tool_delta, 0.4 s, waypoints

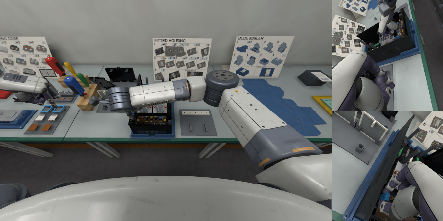R -167 478 313, -5 99 -14, 1 14 99, 5, tips 15 32 124, 16 58 126, 7 45 63, -10 43 56, -22 42 50. L -429 338 269, 1 100 1, -94 1 -35, 0, tips 21 -44 80, 17 -48 125, 6 -43 74, -10 -40 66, -22 -38 60. Base. Head 0 54. Camera 614, 0 81 58, 100 0 0

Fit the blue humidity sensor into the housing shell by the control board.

R499502502500500500495t501511497i502489496m500500500r500500500l500500500 Lt500500500i500500500m500500500r500500500l500500501 B500500500 E500500
